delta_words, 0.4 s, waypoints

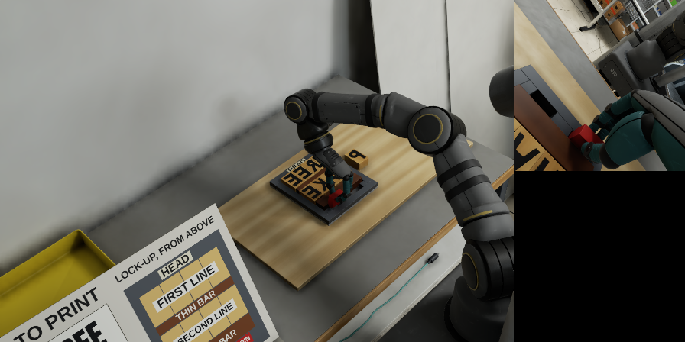R 88 1021 1037, -8 99 -8, 68 0 -73, 11, tips 13 26 104, 18 50 105, 3 51 105. Base. Camera 1082, -6 67 74, 100 9 0

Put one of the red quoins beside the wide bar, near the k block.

R left 2 down 5 near 1 tipaway 5 tipright 5 close 11t501512496i499492497m500497499 B500500500
